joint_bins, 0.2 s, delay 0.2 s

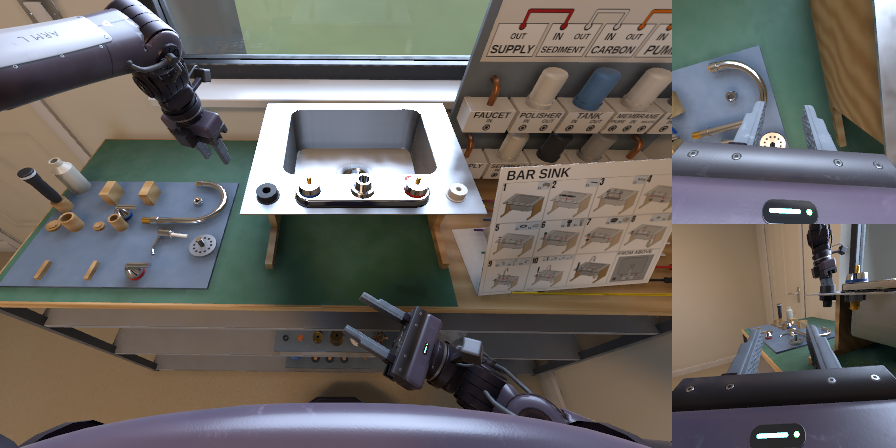R joints -25 65 -44 129 14 34 23, 290 -38 184, 46 87 19, 88 -47 0, 50. L joints 111 32 -125 64 -64 24 104, 658 279 206, 19 -7 -98, -35 -94 0, 43. Torso joints 764. Base. Head 0 53. Camera 129 0 646, 60 0 -80, 0 -100 0

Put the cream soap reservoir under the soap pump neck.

128 128 128 128 128 128 128 116 120 128 132 118 128 126 125 99 128 128 128 128 128 128
